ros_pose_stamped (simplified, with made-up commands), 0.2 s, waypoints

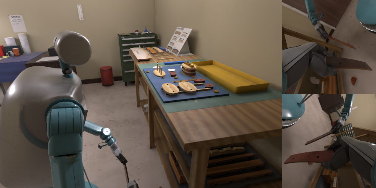R 394 -129 376, 41 19 -89, 2 98 22, 39, tips 16 21 124, 20 79 125, 4 70 125. L 395 130 377, 42 -18 -89, -7 97 -23, 38, tips 17 -19 124, 20 -78 125, 4 -65 123. Base. Camera 207 -735 1266, 33 85 -41, 92 -39 -5
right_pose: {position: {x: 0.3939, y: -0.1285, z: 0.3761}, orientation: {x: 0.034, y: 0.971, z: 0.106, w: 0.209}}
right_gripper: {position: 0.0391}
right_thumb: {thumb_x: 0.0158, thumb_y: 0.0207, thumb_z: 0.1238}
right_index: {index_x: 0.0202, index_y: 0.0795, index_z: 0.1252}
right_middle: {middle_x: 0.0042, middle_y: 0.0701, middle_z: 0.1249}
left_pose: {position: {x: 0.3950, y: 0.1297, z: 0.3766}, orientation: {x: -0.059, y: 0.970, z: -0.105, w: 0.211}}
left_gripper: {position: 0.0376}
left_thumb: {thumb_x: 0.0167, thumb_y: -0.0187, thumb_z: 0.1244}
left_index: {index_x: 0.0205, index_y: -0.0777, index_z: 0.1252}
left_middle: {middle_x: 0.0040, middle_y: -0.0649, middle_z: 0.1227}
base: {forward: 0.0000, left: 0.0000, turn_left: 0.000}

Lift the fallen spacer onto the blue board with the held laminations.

right_pose: {position: {x: 0.3939, y: -0.1285, z: 0.3631}, orientation: {x: 0.034, y: 0.971, z: 0.107, w: 0.209}}
right_gripper: {position: 0.0240}
right_thumb: {thumb_x: 0.0195, thumb_y: 0.0514, thumb_z: 0.1139}
right_index: {index_x: 0.0197, index_y: 0.0504, index_z: 0.1172}
right_middle: {middle_x: 0.0046, middle_y: 0.0693, middle_z: 0.1247}
left_pose: {position: {x: 0.3958, y: 0.1301, z: 0.3636}, orientation: {x: -0.059, y: 0.970, z: -0.105, w: 0.211}}
left_gripper: {position: 0.0224}
left_thumb: {thumb_x: 0.0197, thumb_y: -0.0477, thumb_z: 0.1164}
left_index: {index_x: 0.0197, index_y: -0.0516, index_z: 0.1183}
left_middle: {middle_x: 0.0040, middle_y: -0.0646, middle_z: 0.1228}
base: {forward: 0.0001, left: 0.0002, turn_left: 0.000}
